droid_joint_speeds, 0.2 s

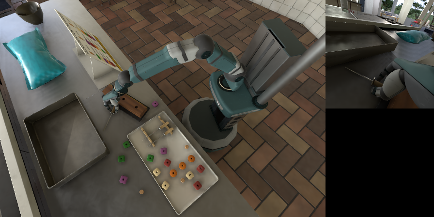R joints -1 40 73 32 42, 769 43 20, 9 41 -91, 84 -53 -16, 11, tips 15 28 124, 15 65 125, 7 44 74. Torso joints 504. Camera 583 477 810, -9 -43 -90, -97 23 -1

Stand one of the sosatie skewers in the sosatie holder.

[0.00, 0.00, 0.00, 0.00, 0.00, 0.97, 0.000, 0.030, -0.002, 0.001, -0.021, 0.000, 0.000, 0.000, 0.000, 0.000]
